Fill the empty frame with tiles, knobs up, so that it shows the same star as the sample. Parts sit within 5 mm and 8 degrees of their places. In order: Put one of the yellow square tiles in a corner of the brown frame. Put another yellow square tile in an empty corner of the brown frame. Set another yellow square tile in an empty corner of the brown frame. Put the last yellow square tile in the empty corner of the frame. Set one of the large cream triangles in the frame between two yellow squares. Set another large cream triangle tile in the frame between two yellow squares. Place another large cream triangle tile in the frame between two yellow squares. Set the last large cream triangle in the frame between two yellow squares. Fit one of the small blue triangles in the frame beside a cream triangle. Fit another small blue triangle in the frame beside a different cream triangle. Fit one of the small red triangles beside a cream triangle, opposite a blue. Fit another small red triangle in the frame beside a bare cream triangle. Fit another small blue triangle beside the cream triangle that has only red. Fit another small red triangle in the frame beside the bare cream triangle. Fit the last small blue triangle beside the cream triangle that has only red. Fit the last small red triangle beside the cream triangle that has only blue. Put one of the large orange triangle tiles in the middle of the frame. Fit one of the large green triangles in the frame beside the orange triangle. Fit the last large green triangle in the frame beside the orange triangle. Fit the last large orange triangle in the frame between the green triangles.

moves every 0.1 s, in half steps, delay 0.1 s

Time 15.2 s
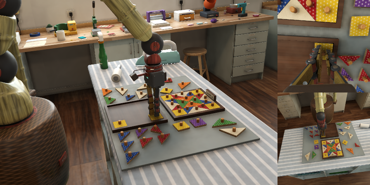C525 R509637500500600500535500406008e439488487

R502498496500500500514
R502498496
hold
hold
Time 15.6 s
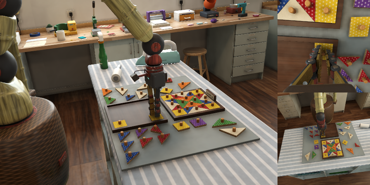C525 R509637500500600500535500406010e440489487

hold
hold
hold
hold
hold
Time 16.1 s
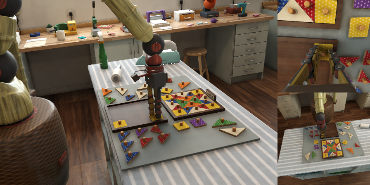C525 R510637500500600500535500406023e440489487

R498484498
R500472498
R507468491502498500500
R520474479
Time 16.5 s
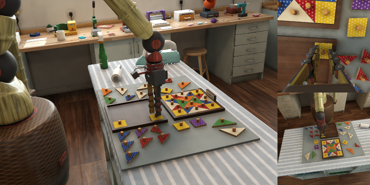C525 R510633500500600500535500406023e439488486

R546482462500496500500
R566490450500494500500
R576498443500492500500
R570504443500492500500
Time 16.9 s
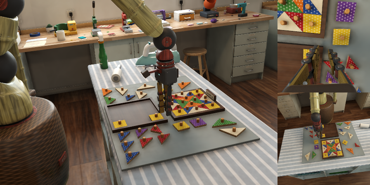C525 R521631491500600501539501408023e443489483

R553504457
R533502472498498498500
R512498486
R502496496500498498500
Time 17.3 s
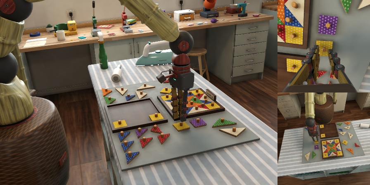C525 R532632483499600500542500409023e451496478

hold
hold
R498508498
R498518498
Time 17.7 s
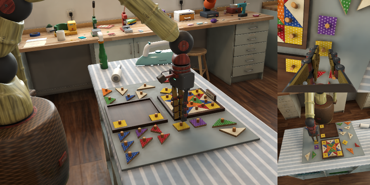C525 R532632483500600500542500409023e451496478

R498522498
R498520500500500498477
R496512498
R496504498
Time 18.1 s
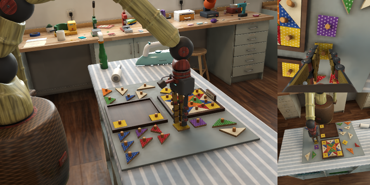C525 R532638483500600500542500409023e453498478

hold
hold
hold
hold
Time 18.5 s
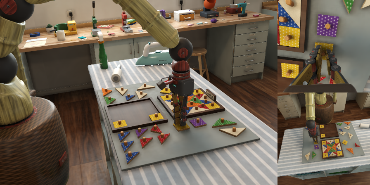C525 R532638483500600500542500409010e453499478

hold
hold
R498476498
R496458500
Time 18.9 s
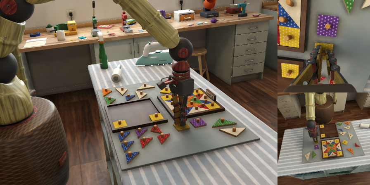C525 R532638483500600500542500409009e453499478

R491452509
R482460520
R473468542
R457482564500502502500
